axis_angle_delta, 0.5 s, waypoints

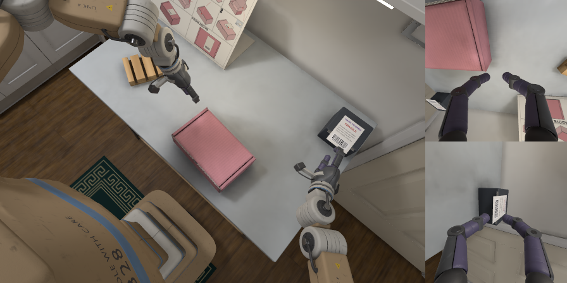R 652 -254 950, 89 14 -42, 43 0 90, 23, tips 0 -20 146, 0 19 147. L 499 187 967, 18 -23 -96, 14 97 -20, 22, tips 0 20 146, 0 -19 146. Base. Camera 228 -121 1670, 27 20 -94, 68 -73 4

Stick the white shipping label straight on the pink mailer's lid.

right position: 4.3 0.0 -3.1; rotation: -0.31 0.92 0.24 0.2; gripper: 2.6; thumb: 0.0 0.0 0.0; index: 0.0 0.2 0.0
left position: 0.0 0.0 0.0; rotation: 0.89 -0.45 0.09 0.2; gripper: 2.2; thumb: 0.0 0.0 0.0; index: 0.0 -0.1 0.0
base: 0.1 0.0 0.0
